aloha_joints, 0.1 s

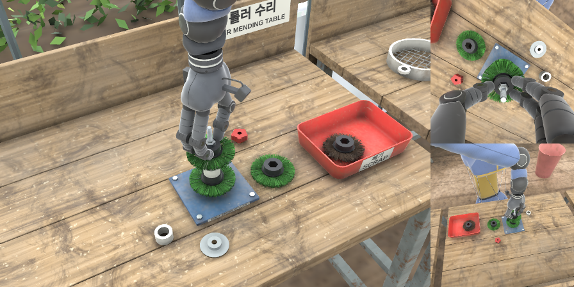R joints 126 23 -121 102 -68 28 63, 767 -91 145, 1 0 -100, -21 98 0, 32, tips 0 -27 177, 15 28 178, -15 26 178. Torso joints 540. Base. Camera 245 347 746, 56 -49 -67, -68 -73 -4
[2.193, 0.409, -2.113, 1.781, -1.191, 0.483, 1.094, 0.21, 0.000, -0.027, 0.177, 0.015, 0.028, 0.178, -0.015, 0.026, 0.178, 0.540, 0.000, 0.000, 0.000]

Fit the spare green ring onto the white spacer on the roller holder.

[2.169, 0.411, -2.120, 1.790, -1.173, 0.454, 1.104, 0.11, 0.000, -0.012, 0.172, 0.015, 0.015, 0.175, -0.015, 0.016, 0.175, 0.541, 0.000, 0.000, 0.000]
